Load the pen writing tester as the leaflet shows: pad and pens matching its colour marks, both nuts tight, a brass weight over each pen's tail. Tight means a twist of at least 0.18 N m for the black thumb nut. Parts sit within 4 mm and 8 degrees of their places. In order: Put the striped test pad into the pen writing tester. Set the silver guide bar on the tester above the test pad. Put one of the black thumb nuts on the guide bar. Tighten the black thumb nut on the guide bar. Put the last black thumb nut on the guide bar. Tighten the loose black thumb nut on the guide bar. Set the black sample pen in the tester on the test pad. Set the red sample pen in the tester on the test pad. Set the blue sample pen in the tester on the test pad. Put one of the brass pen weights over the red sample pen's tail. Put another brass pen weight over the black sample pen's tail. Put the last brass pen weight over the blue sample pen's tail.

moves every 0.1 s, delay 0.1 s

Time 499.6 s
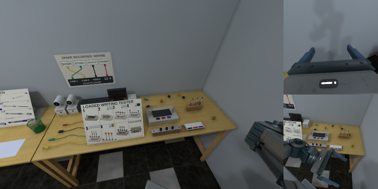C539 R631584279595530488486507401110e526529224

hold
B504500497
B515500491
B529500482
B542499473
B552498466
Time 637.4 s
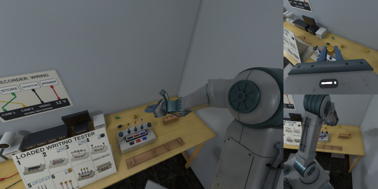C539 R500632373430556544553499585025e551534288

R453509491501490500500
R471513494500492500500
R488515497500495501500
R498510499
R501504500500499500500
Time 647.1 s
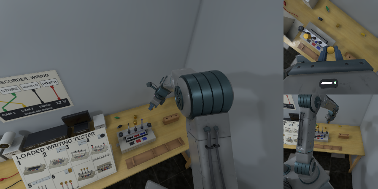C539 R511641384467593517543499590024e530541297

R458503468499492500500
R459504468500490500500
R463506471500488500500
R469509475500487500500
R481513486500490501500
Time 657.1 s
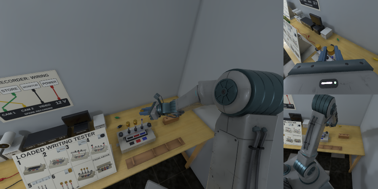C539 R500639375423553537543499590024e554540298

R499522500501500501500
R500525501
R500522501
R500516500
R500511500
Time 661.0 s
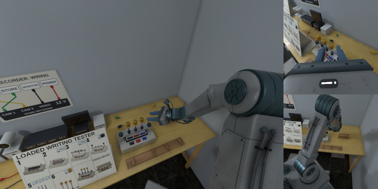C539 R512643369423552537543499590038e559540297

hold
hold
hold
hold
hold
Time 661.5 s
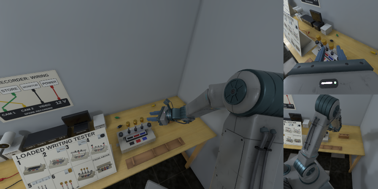C539 R512643369423552537543499590038e559540297

done
